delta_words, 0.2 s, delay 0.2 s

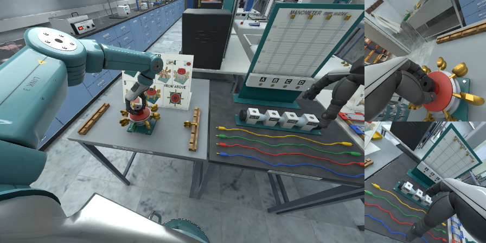R 354 217 250, 0 100 0, 34 0 94, 96, tips 15 -12 123, 21 106 124, 4 106 125. L -210 401 450, 0 100 -1, 77 1 64, 32, tips 15 -23 124, 21 -71 125, 3 -68 125. Base. Camera 1365, 0 74 68, 100 0 0

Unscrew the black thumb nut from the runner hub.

R right 0 tipaway 0t500500500 L up 2 away 1 ccw 1 open 7t501503500i499496500m500496500 B500500500
